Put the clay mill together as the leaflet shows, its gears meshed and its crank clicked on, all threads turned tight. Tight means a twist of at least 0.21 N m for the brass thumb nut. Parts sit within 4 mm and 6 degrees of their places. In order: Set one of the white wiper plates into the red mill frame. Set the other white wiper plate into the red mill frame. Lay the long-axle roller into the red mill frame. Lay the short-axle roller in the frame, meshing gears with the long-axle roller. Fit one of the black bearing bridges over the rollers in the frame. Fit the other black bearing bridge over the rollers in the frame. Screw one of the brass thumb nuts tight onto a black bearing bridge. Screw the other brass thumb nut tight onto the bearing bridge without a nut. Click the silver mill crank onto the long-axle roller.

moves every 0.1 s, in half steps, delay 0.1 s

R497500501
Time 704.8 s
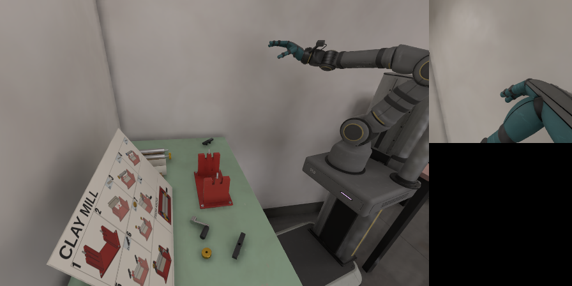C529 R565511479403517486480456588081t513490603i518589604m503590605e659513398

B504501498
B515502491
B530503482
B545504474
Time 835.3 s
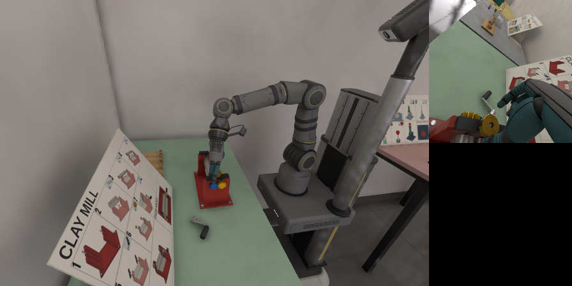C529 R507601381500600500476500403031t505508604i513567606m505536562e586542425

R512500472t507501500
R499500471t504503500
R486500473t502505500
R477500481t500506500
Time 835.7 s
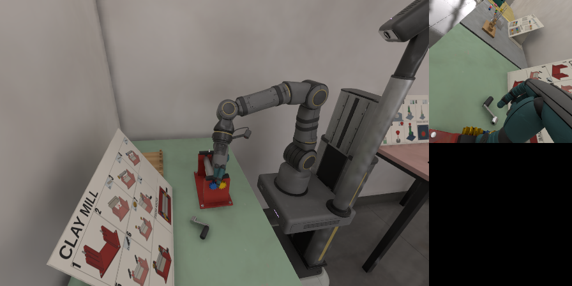C529 R510601376500600500476500403035t516504604i513567606m505536562e588542425

R469500490t497508501
R467500503t495508500
R466500514
R471500524t486509500
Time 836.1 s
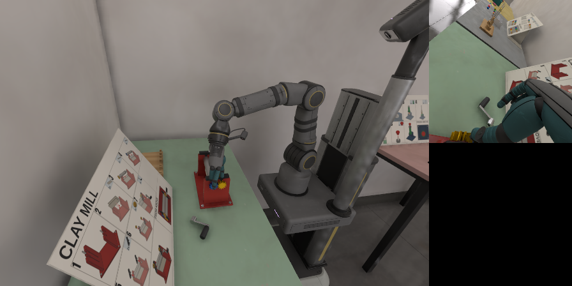C529 R507600374500600500476500403031t526508604i513567606m505536562e584543423

R476500532t484508500
R485500535t478506501
R494500536t474503501
R504500531t471498501
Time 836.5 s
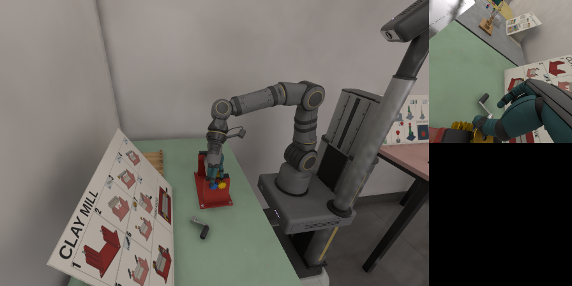C529 R506600377501600500475500403021t532518603i513567606m505536562e583543423

R509502527t469493500
R508502526t468488500
R501502529t469483499
R493502534t469478498
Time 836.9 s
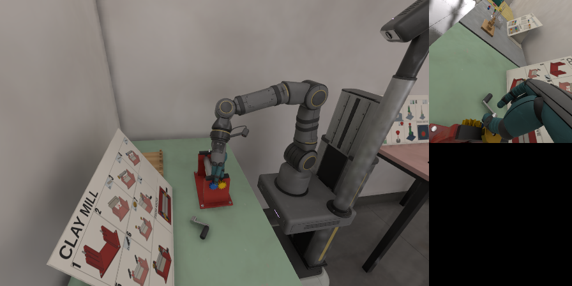C529 R509600379500600500476500403010t522529602i513567606m505536562e587542425

R488502535t469475497
R490502520t474484494
R500500507t507498501
Rt516505504
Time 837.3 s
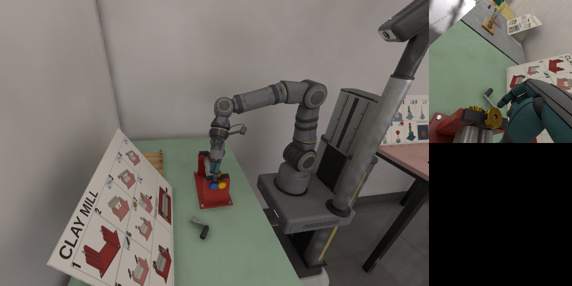C529 R508601384500600500476500403035t491505600i513567606m505536562e587542425

Rt518508504
hold
R498500499t506503501
R497498493
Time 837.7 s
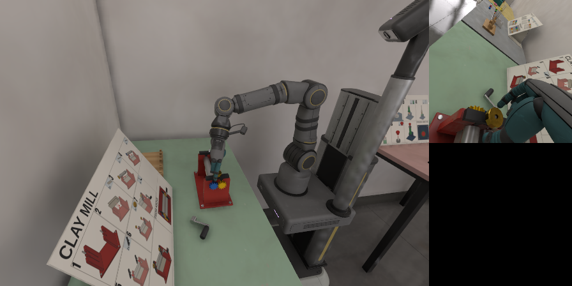C529 R508601384500600500476500403028t509511604i513567606m505536562e587542426

R498498487
R507498481t501500500
R517500476
R519500469
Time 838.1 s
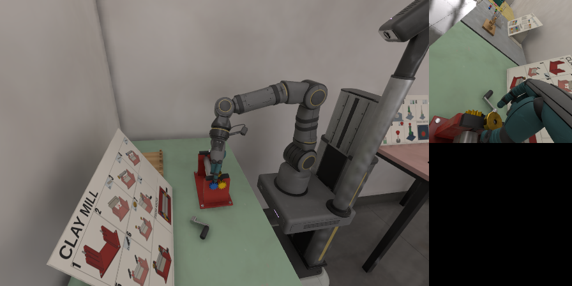C529 R508600382500600500476500403027t512512605i513567606m505536562e587542425

R513500463
R497500463t500503500
R483500466501500498500
R471500478t499504500
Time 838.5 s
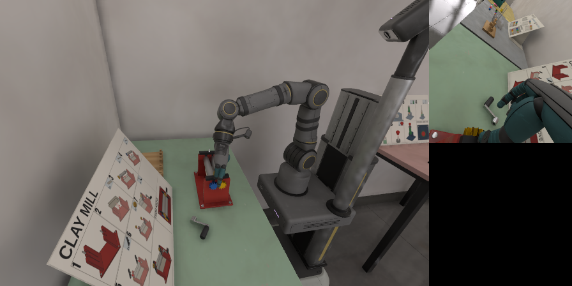C529 R511601376500600500476500403029t515510605i513567606m505536562e588542425

R466500491t497504499
R462500505t494504499
R463500517t492502499
R473502528t491498500
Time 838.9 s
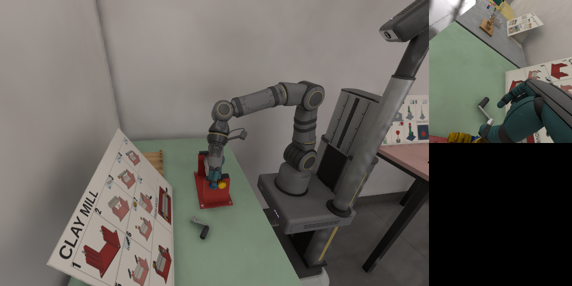C529 R506600374501600500476501403022t518517604i513567606m505536562e583543423

R483502534t491495500
R499502537t494492501
R511502535t497490501
R522500525t501491501
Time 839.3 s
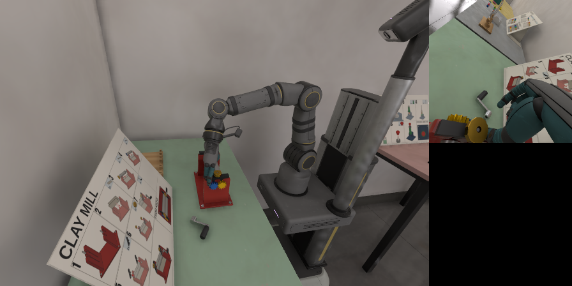C529 R503601379500600500476501403023t508516604i513567606m505536562e582543423

R528500515
R531498500t504496500
R530498490t505499500
R523498479t505501500
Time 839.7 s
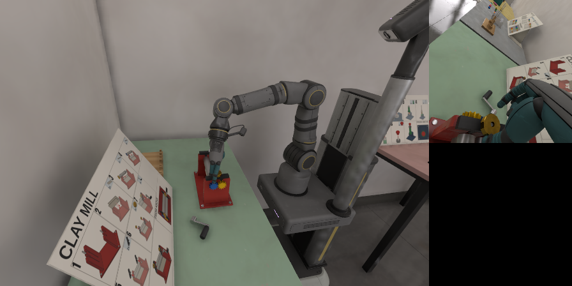C529 R508601381500600500476500403032t509507604i513567606m505536562e586542425

R513500471t505504501
R498500468t503505500
R486500470t502507500
R473500479t500507500
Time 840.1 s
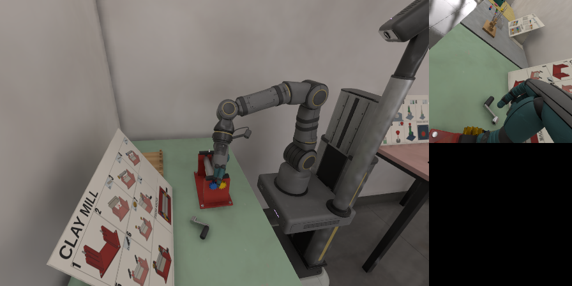C529 R510601376500600500476501403032t516507605i513567606m505536562e588542425

R467500489t497507500
R463500503t494505500
R464500516t491504500
R472502527t490500500
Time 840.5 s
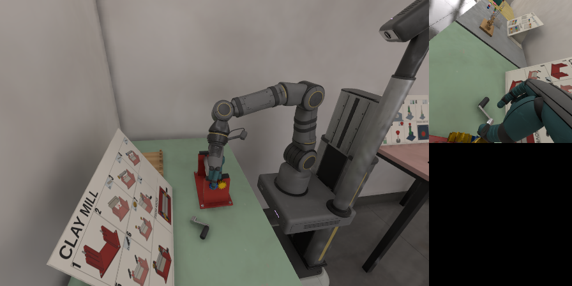C529 R506600374501600500476501403022t520517604i513567606m505536562e583543423

R483502534t491496500
R496502537t492492500
R511502535t496489500
R524500526t500489500
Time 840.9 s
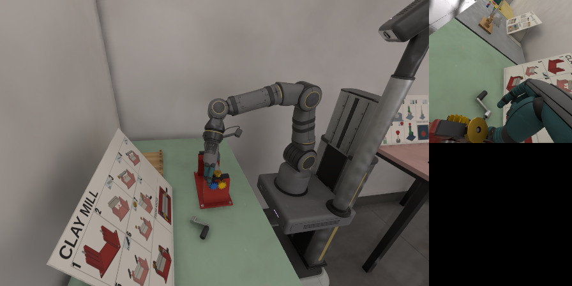C529 R503600378500600500476501403019t509520604i513567606m505536562e582543423

R527500517t502492500
R523498512t504495501
R513500513t505498501
R507500516t505500501
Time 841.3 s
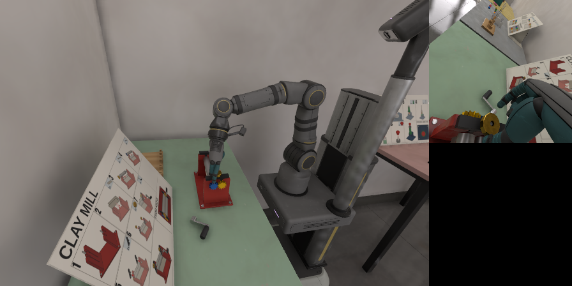C529 R508601382500600500476500403031t509508604i513567606m505536562e586542425

R501500517t503503500
R501500514t502504500
hold
hold
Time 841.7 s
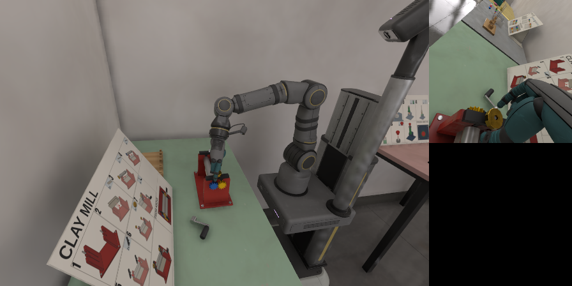C529 R508601384500600500476500403029t512510604i513567606m505536562e587542425

hold
R497500501499492502500
R497500501499484502500t500502500i500497500
Rt500505500i500495500
R499500502498490499500i500495500
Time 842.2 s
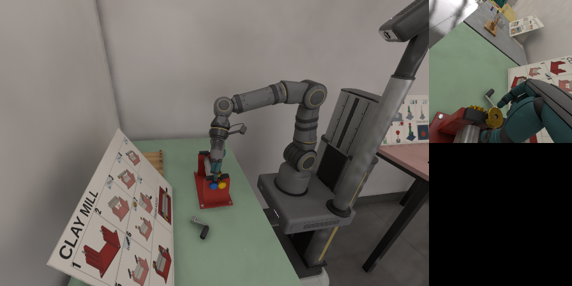C529 R508601384500600500479500402027t513512604i513566606m505536562e586542425

Rt500504500i500495500
Rt500504500i500494500
Rt500504500i500494500
Rt500504500i500494500
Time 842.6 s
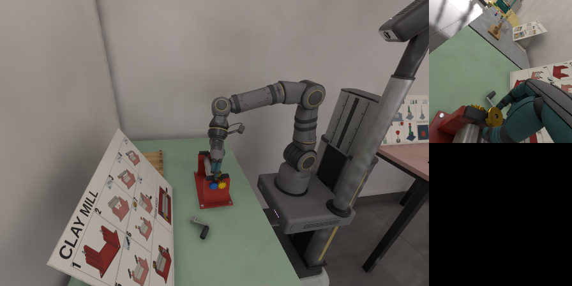C529 R508601384500600499484499401020t513516605i513561606m505536562e585542425

Rt500504500i500494500
Rt500504500i500499500
Rt500505499i501492498
Rt501519494i503479492m500500498
Rt503530487i506468484m500500497
Rt504534485i507465481
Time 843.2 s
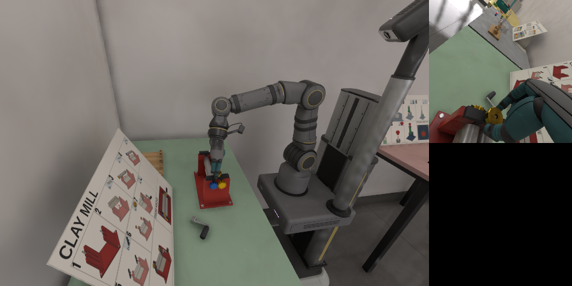C529 R508601384500600499484499401012t513522604i512555605m505536561e585542425

Rm500500497
Rm500500497
hold
Rt504533485m500500497
hold
R499498502500502500500
R500498500500510500500m500500498
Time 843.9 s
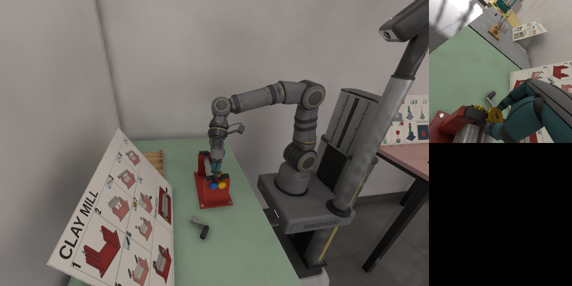C529 R508601384500600499484499401011t513522604i513555605m506536556e585542425

R500498500500518500500
R502498501500526500500
R502498501500528500500
R502498501500528500500m500501499
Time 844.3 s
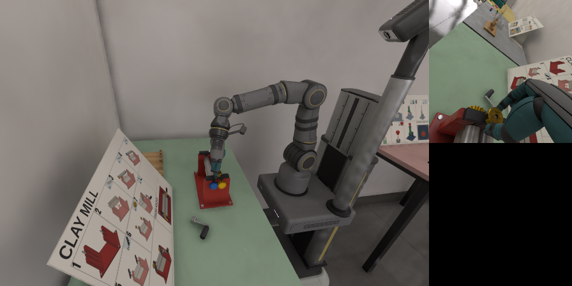C529 R508601384500600499476499403011t512522604i513555605m506536554e587542425

R500498500500528500500
R500498500500528500500
R499498502500528500500t509533485
R499498502500520500500
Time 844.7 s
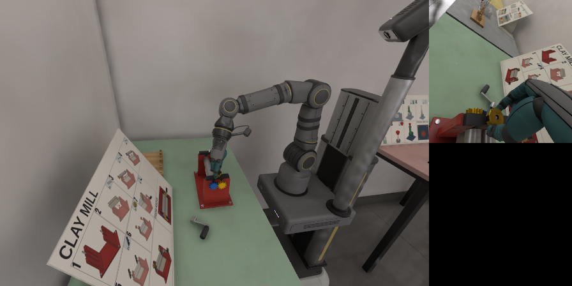C529 R509601384500600499460499408011t509522604i513555605m506537553e591542427

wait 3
Rt510534484i506466482
hold
hold
R499498502
Rt511534484i506466482
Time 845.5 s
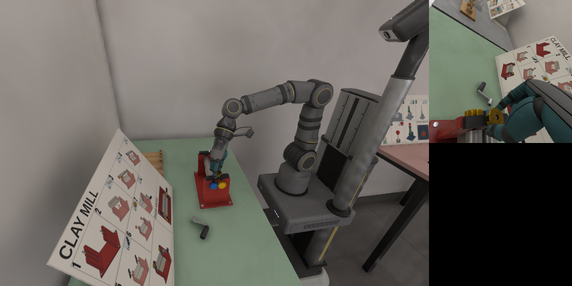C529 R508601384500600499453499412011t509522604i514555605m506537553e593541427

hold
hold
R499498502500510500500
R499498502500518500500
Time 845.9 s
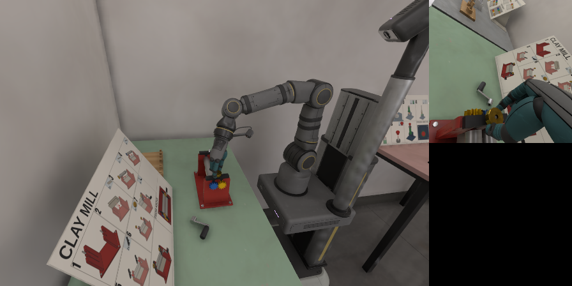C529 R508601384500600499453499412012t511522604i513555605m506537553e593541427

R499498502500526500500
R501498503500526500500e516500512
R501498503500520500500
hold
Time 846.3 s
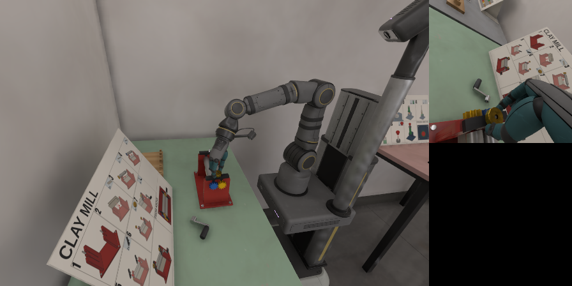C529 R508601384500600499441499419012t512522604i513555605m506537553e595541428

R499498502
hold
Rt510534484
R500498500500502500500
R500496500500510500500
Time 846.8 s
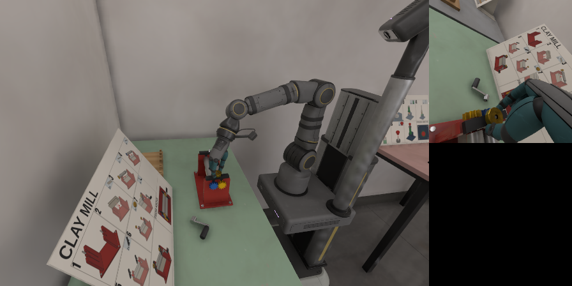C529 R508601384500600499439499421012t511522604i513555605m506537553e596541429

R502496501500518500500
R502496501501524498500
R500496500500526500500
R500496500500528500500
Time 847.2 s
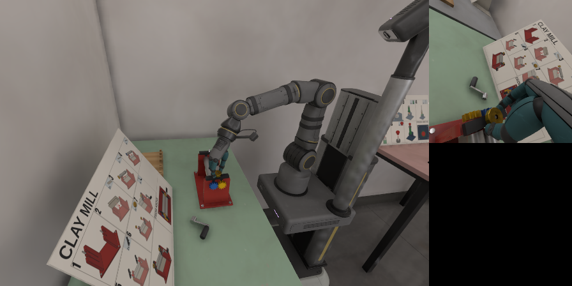C529 R508601384500600500434500425012t512522604i513555605m506537553e597541429

R500496500500526500500
R500496500500520500500
hold
hold
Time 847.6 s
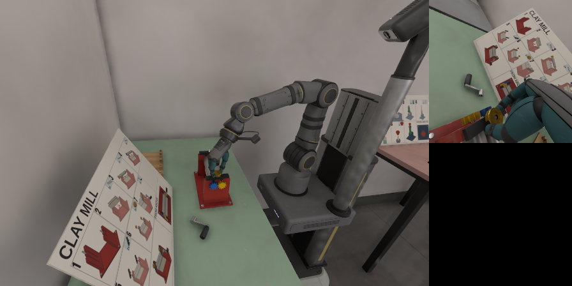C529 R508601384500600500424500435012t511522604i513555605m506537553e599542429

Rt512534484i507467483
hold
R500496500500502500500
R499496502500508500500
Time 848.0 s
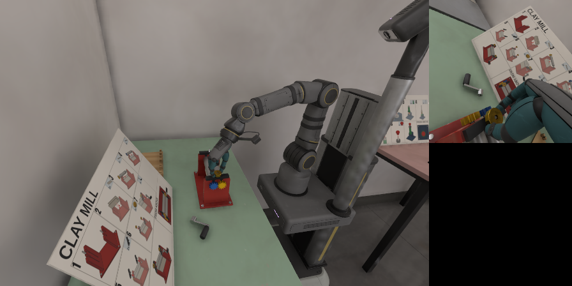C529 R508601384500600500423500436012t512522604i513555605m506537553e599542429

R499496502500514500500
R499496502500518500500
R500496500500520500500
R504496498500520500500
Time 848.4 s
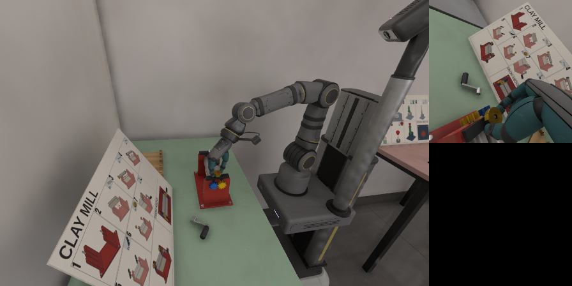C529 R508600385500600500419499441012t514522604i513554605m506537553e600542429

R505496496500520500500
hold
hold
hold
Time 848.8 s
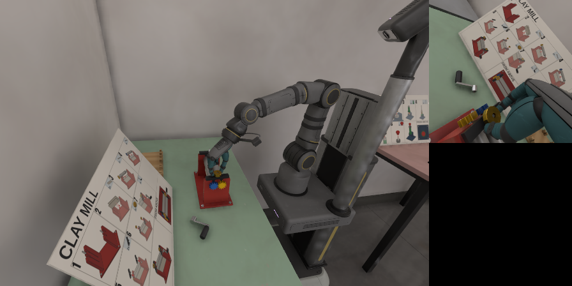C529 R508600385499600500414499450011t513522604i513554605m506537553e601542429

hold
Rt505519494i503483494
Rt501500500i500499500
Rt500499500i500501500
R502498497t501498500i500501500
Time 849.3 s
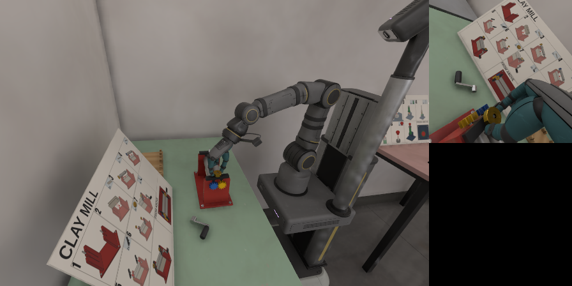C529 R508600385499600500413499450014t512521605i512556606m506537553e601542429

Rt501499500i500501500
Rt501498500i500501500
Rt501493499i500507499m500499504
Rt501494500i501508499m500500505
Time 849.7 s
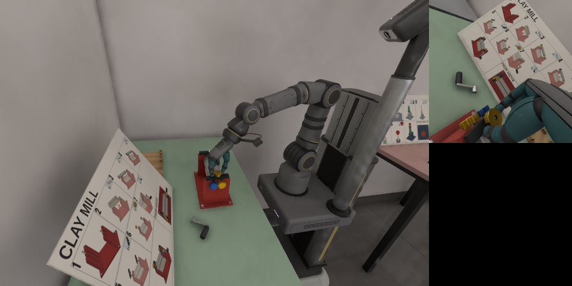C529 R508600384499600500413499450017t512518605i512558606m506537553e602542429

Rt501497500i501505500m500500505
Rm500500505
R499494502t500502500m500500505
R499486502
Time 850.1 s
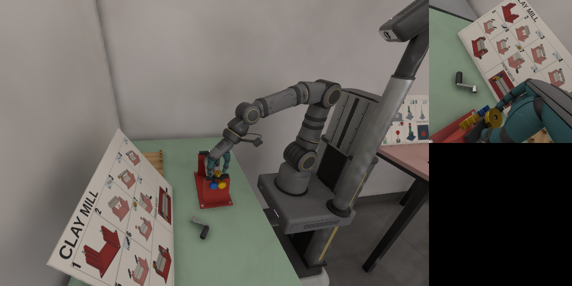C529 R508600384499600500413499450024t513514604i513564606m506537559e602542429

R499476502
R499468502
R499472502
R499480502
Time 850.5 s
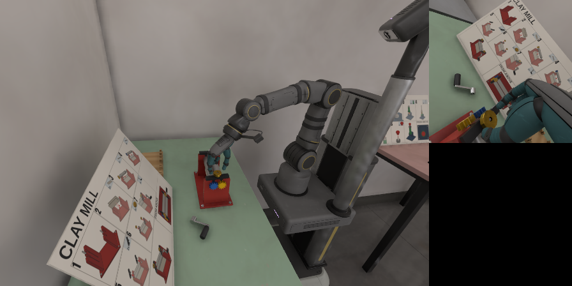C529 R508596384499600499413499450023t513515604i513564606m506537562e602542429

hold
hold
R498500499
hold
R498494511t500498500i500502500
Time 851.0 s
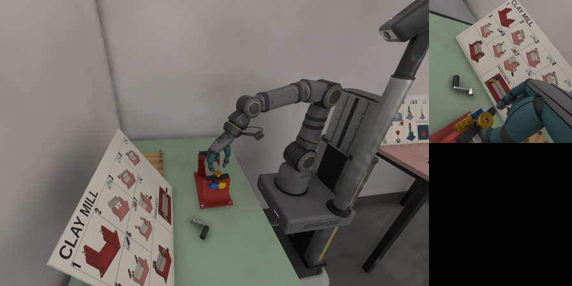C529 R508595384499600500413499450023t513515604i513564606m506537562e602542429

R498480534501496498500
R499470570501490498500
R499466605500482500500
R499472631500478500500
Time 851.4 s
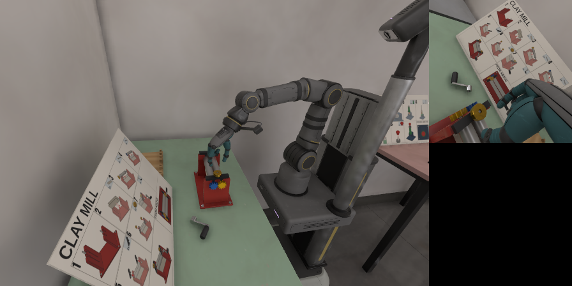C529 R508591391500600500415500448025t513514604i513566606m506537562e603542430

R499482647500476500500
R499494650500474500500
R498508652500474500500
R498524649501474498500
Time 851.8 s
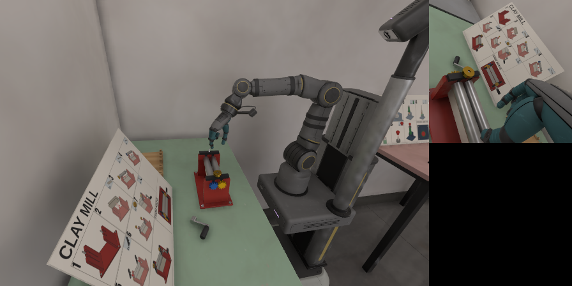C529 R509589412500600500422499438025t513513604i513566606m506537562e605542434

R499540647501476498500
R500560637501478498500
R499580624500480500500
R498602602502482501500
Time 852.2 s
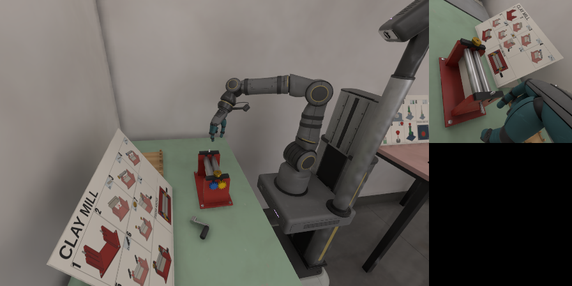C529 R509596439500600499433499426025t513513604i513566606m506537562e598542433

R498618579502486501500
R499618551
R501602529
R499570513
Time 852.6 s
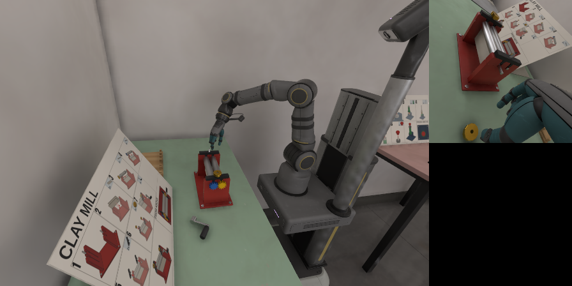C529 R509615452500600499439499421025t513513604i513566606m506537562e583543431

R500536504
hold
R500502500
R500500500500498500500
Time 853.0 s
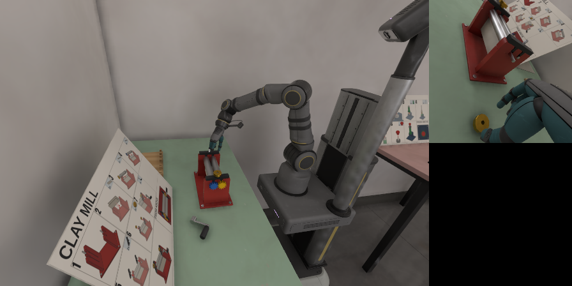C529 R509621453500600499439499421025t513513604i513566606m506537562e578544430

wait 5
R498500499
hold
hold
R498510499500498500500
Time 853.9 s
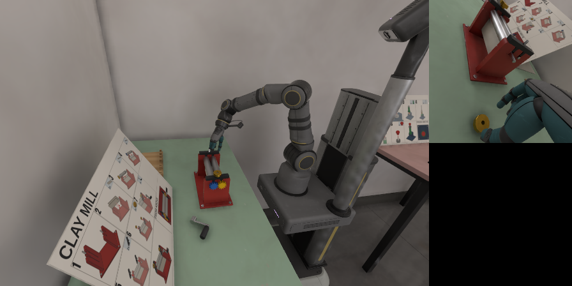C529 R509622453500600499439499421025t513513604i513566606m506537562e578544430

R497520501500494500500
R497534501501492498500
R499540502
R500540500
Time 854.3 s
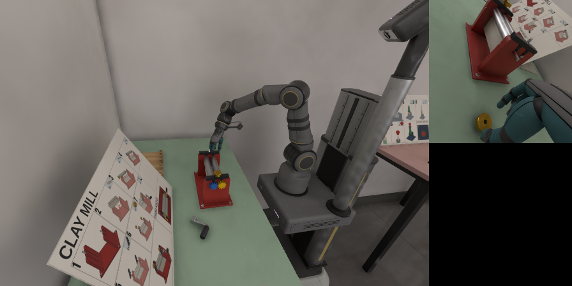C529 R509624453500600500441500419025t513513604i513566606m506537562e575545430

R500534500
R500520500
hold
hold
